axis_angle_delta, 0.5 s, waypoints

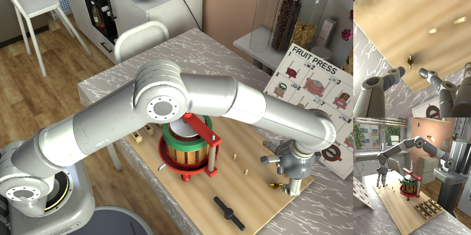R 726 -203 68, 1 6 -100, 39 92 6, 35, tips 0 -30 176, 30 124 157, 0 28 178, -30 124 157. Camera 265 -472 899, 24 60 -76, 90 -42 -5

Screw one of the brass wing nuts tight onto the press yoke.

position: 0.0 -0.3 -0.5; rotation: -0.46 -0.87 -0.19 0.5; gripper: 3.3; thumb: 0.0 0.2 0.0; index: 0.0 0.0 0.0; middle: 0.0 -0.2 0.0; ring: 0.0 0.0 0.0
